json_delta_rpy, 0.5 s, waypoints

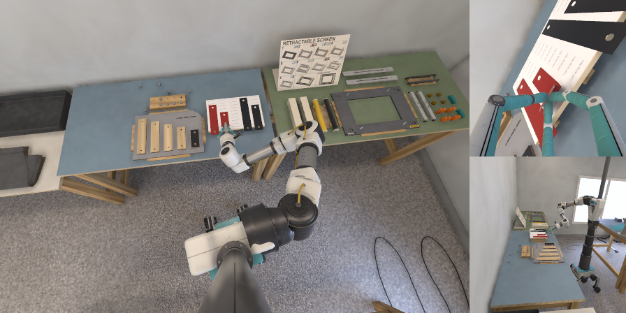R 606 -148 95, 83 -16 -53, -53 10 -85, 0, tips 0 -5 198, 4 3 198, -3 3 198. Base. Camera 30 -24 1136, 34 -11 -93, -30 -95 0

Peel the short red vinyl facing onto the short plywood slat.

{"arm": {"position": {"x": 55.9, "y": -11.2, "z": 70.7}, "rotation": {"roll": 3.2, "pitch": 16.4, "yaw": 0.5}, "grip": 0.16, "thumb": {"thumb_x": 0.0, "thumb_y": 20.1, "thumb_z": -8.8}, "index": {"index_x": -23.3, "index_y": -13.9, "index_z": -12.7}, "middle": {"middle_x": 23.5, "middle_y": -13.7, "middle_z": -12.7}}, "base": {"forward": 0.1, "left": 0.2, "turn_left": 0.0}}
